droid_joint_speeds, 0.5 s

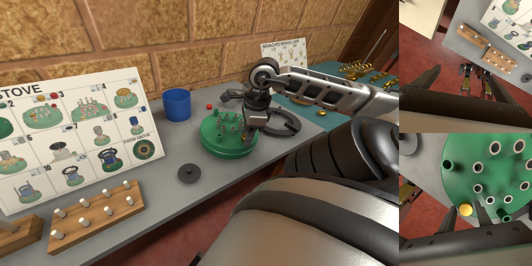R joints 113 112 -108 130 -94 98 -19, 243 -429 79, 0 0 -100, 62 -79 0, 41. L joints 133 47 -108 104 121 -98 54, 393 209 274, 0 0 -100, 0 -100 0, 110. Torso joints 318. Base. Head -46 41. Camera 99 -60 419, 52 -54 -66, -72 -70 0

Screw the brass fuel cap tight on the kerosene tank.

[-0.03, 0.00, 0.02, 0.00, 0.00, -0.02, -2.03, 0.62, 0.00, 0.00, 0.00, 0.00, 0.00, 0.00, 0.00, 0.00, 0.002, 0.000, 0.000, 0.000, 0.00, 0.00]
